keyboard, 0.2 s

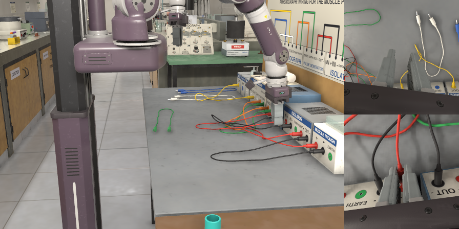R 354 390 1274, 8 100 1, -10 0 100, 11. L 23 169 1736, 0 98 -19, 34 17 93, 24. Base. Camera 1217, 0 28 96, 100 1 0

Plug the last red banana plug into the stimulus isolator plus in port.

R> d8 r1 w1 x11
